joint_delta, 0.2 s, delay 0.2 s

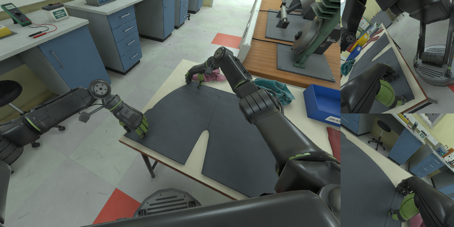R joints 66 20 -35 35 69 -69 -51, 676 -227 17, 0 2 -100, 66 75 1, 52, tips 15 13 125, 21 80 125, 4 80 125, -12 81 122, -27 83 109. L joints 65 39 -74 95 107 -79 -74, 399 100 16, -1 -2 -100, 55 83 -2, 52, tips 15 -14 125, 21 -80 126, 4 -81 125, -12 -81 122, -27 -82 109. Torso joints 335. Base. Head -8 52. Camera 96 -10 517, 61 -9 -79, -14 -99 0

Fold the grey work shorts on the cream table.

R496500500501500502500462t502533492i500483497m500490498r500493500l500494500 L496501499498500501495462t502468492i500518497m500510498r500507500l500506500 B500500500
